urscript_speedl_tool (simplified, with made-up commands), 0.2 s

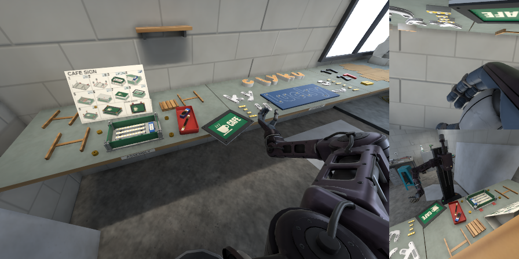R 374 378 552, 40 -66 63, -51 41 75, 28, tips 12 19 104, 18 60 105, 3 59 105, -10 60 102, -23 62 92. Base. Head -28 42. Camera 1349, 0 67 74, 100 0 0

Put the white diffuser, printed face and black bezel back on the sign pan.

speedl(in_tool([-0.039, 0.055, -0.088, -0.78, -1.20, -0.29]), a=5)
rq_move(167)
set_thumb([0.000, 0.000, 0.000])
set_index([0.000, 0.000, 0.000])
set_middle([0.000, 0.000, 0.000])
set_ring([0.000, 0.000, 0.000])
set_little([0.000, 0.000, 0.000])
set_base([0.000, 0.000, 0.00])
set_head([0.00, 0.00])
